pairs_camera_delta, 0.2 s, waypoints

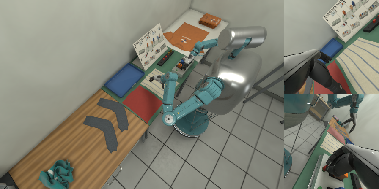R 429 -266 1263, -5 53 85, -80 49 -35, 3, tips 15 38 124, 23 55 125, 6 56 125. L 129 -91 1085, 1 49 87, 78 54 -31, 96, tips 15 12 123, 21 -106 124, 4 -106 125. Base. Camera 1064, -1 -49 -87

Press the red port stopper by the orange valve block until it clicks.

R: position x=-1 y=+1 z=+2 grip=-3 thumb thumb_x=+1 thumb_y=+9 thumb_z=-3 index index_x=-1 index_y=-4 index_z=-1 middle middle_x=+0 middle_y=-4 middle_z=-2
